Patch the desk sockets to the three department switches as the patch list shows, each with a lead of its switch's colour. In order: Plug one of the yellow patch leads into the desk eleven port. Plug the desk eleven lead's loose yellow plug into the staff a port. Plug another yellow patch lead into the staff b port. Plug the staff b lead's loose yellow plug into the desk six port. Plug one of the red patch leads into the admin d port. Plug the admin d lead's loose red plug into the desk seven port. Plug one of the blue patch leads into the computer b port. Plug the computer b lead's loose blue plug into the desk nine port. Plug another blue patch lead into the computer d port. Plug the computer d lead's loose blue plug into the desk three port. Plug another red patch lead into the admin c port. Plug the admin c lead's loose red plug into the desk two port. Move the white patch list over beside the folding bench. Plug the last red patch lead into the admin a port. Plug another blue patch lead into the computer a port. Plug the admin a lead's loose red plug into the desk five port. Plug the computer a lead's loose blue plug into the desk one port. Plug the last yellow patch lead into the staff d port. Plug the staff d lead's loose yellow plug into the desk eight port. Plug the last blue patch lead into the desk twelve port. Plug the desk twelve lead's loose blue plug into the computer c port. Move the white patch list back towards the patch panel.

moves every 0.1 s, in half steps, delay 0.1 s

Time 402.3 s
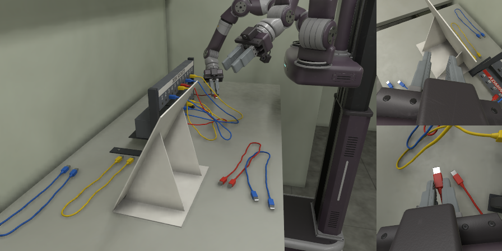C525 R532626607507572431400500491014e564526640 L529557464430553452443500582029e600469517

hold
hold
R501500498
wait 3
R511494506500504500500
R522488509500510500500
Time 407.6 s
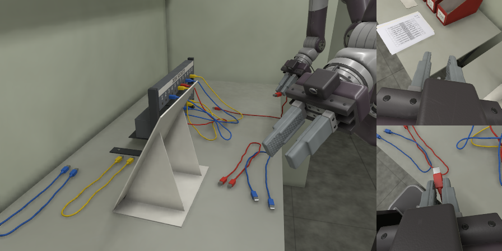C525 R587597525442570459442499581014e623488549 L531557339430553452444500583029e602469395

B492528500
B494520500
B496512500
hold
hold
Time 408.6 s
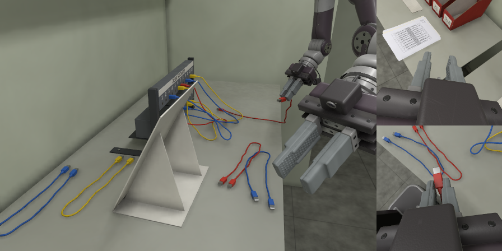C525 R587597514442570459442499581014e623488535 L532557328430553452444500583029e603469381

hold
hold
R498498490
R497498476500498500500
R494498456500494500500
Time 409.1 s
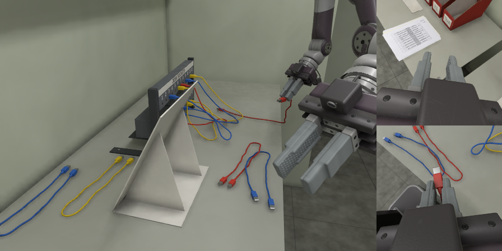C525 R587597512442570459442499581014e623488534 L532557328430553452444500583029e603469381

R489496438500492500500
R486496423500492500500e467498451 Le498500499
R484496413500490500500e466498435 Le496500498
R485494408500490500500e465498428 Le496500498
R485494408499490502500e461498428 Le496498498
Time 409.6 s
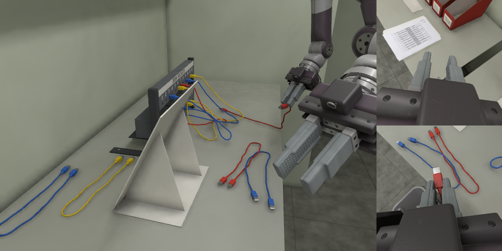C525 R583597493446571455436499577014e615487524 L532557328430553452444500583029e603469380

R486496409499490502500
R485496411500490500500
R484494413500490500500
R484494410497490501500
R484496410497490501500
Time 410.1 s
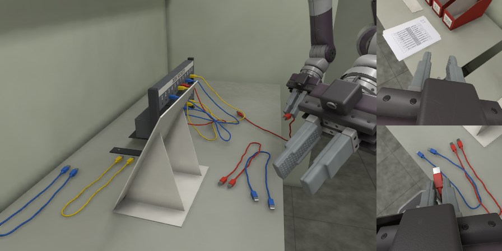C525 R579596469450571450429499571014e605486502 L532557327430553452444500583029e602469380

R485496411499488502500
R486494418499490502500
R487494430498492499500
R492496451498494499500
R495498470499496502500
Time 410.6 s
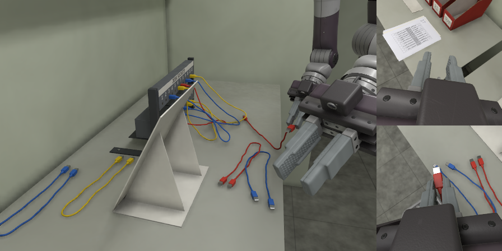C525 R575595447454571446423499564014e603486480 L532557327430553452444500583029e602469380

R498498487
hold
hold
hold
hold
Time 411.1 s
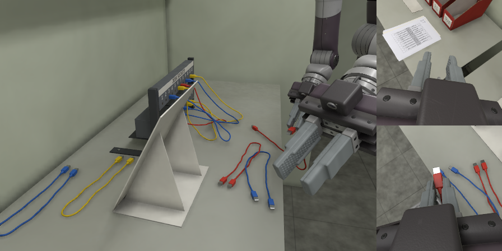C525 R574595444454570445423499563014e603486477 L532557327430553452444500583029e602469380

hold
R499498502
hold
hold
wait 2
R494500512500506500500
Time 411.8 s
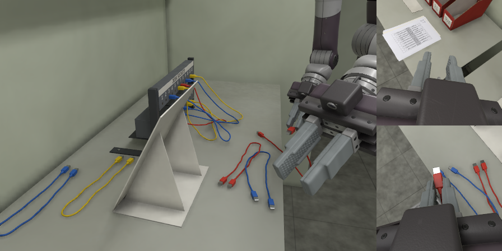C525 R574595444454570445423499563014e603486477 L532557327430553452444500583029e602469380

R483500525500514500500
R466498543500528500500
R450498562500542500500
R439500574500550500500
R434500583502554501500
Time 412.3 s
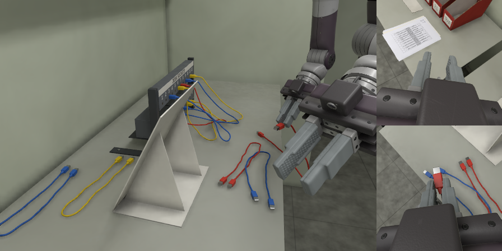C525 R567595453445570455436500577014e602486480 L532557327430553452444500583029e602469380

R432498587502556501500
R434500587502556501500
R432506587502554501500
R433512585500550500500
R433518580501544498500
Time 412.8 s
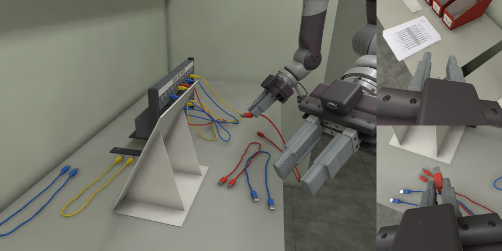C525 R548596475430570486480500598014e599487484 L532557327430553452444500583029e602469380

R432524578503540499500
R433530573502534501500
R434534570502528501500
R435538563502522501500
R435538559500518500500
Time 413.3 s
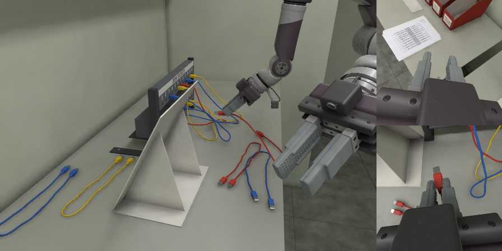C525 R530603495430571510514499599014e588496489 L532557327430553452444500583029e602469380

R436538553499514502500
R437536544501508503500
R438538537502504501500
R439536534
R445534532
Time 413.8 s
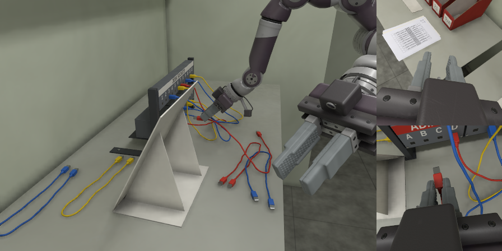C525 R511614508431570518524499597014e578510495 L531557327430553452444500583029e602469380

R449534530
R457530527
R465526524499498502500
R475518518
R485510512500498500500
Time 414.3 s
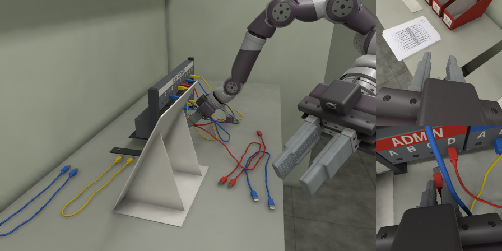C525 R498624516431570518524499597014e572523500 L531557327430553452444500583029e602469380

R495504504
hold
hold
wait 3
R503498499
hold
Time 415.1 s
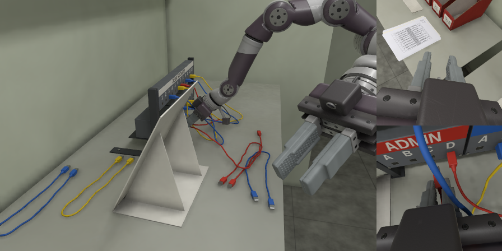C525 R496625517431570517523499597014e571525501 L531557327430553452444500583029e602469380

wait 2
R498498499
R494498499
R488498498
R482498495
R480500499
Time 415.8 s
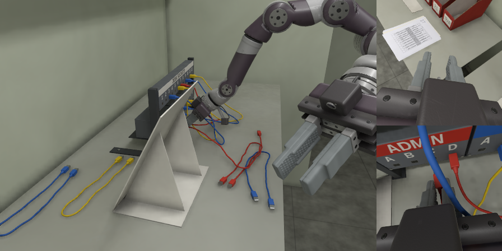C525 R494625517431570517523499597014e570526500 L532557327430553452444500583029e602469380

R480500503
R484498505
R485496503
R489500503
R487498504
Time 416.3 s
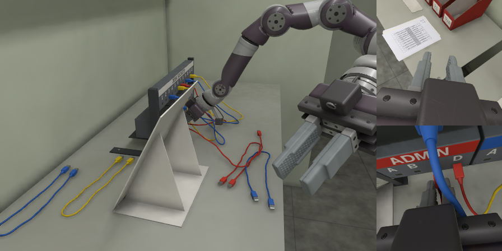C525 R489626517431571517524499597014e569529500 L532557327430553452444500583029e602469380

R487498504
hold
hold
R495496502
R500496500
